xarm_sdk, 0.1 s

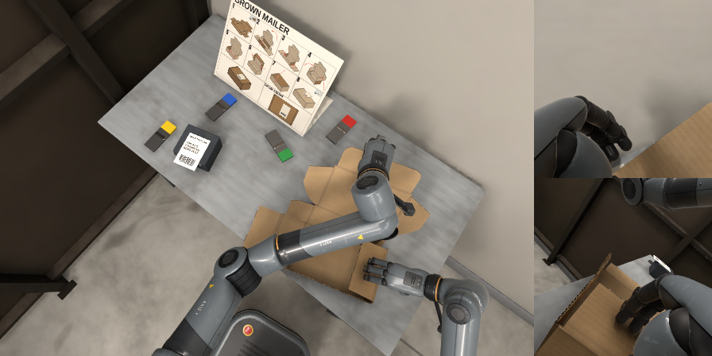R 526 -116 900, -3 24 -97, -13 96 25, 52, tips 17 13 124, 27 81 125, 6 81 125, -16 81 121. L 760 60 1064, 26 5 -96, -95 -13 -27, 40, tips 17 -18 123, 26 -75 125, 6 -75 124, -13 -40 66. Base. Camera 359 163 1827, 28 14 -95, 49 -87 1
right.set_servo_cartesian([525.7, -116.4, 900.3, 165.8, 0.2, -172.6])
right.set_gripper_position(459)
right.move_thumb(17.1, 12.6, 123.7)
right.move_index(26.6, 80.8, 124.8)
right.move_middle(5.6, 81.2, 124.6)
right.move_ring(-15.6, 81.0, 121.1)
left.set_servo_cartesian([760.1, 59.8, 1064.5, -164.4, 0.5, -81.9])
left.set_gripper_position(353)
left.move_thumb(16.9, -18.4, 123.2)
left.move_index(26.1, -74.7, 124.7)
left.move_middle(5.6, -74.7, 124.3)
left.move_ring(-13.1, -40.1, 66.4)
base.move(0.0, 0.0, 0.0)

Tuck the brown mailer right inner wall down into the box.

right.set_servo_cartesian([525.9, -118.0, 897.9, 166.2, 0.0, -172.6])
right.set_gripper_position(449)
right.move_thumb(17.2, 12.7, 123.7)
right.move_index(26.7, 80.2, 124.8)
right.move_middle(5.6, 79.3, 124.7)
right.move_ring(-16.0, 81.2, 121.1)
left.set_servo_cartesian([786.3, 62.9, 1046.3, -163.9, 0.4, -81.9])
left.set_gripper_position(347)
left.move_thumb(16.9, -19.3, 123.2)
left.move_index(25.6, -74.2, 124.7)
left.move_middle(5.6, -74.3, 124.2)
left.move_ring(-13.3, -39.8, 66.1)
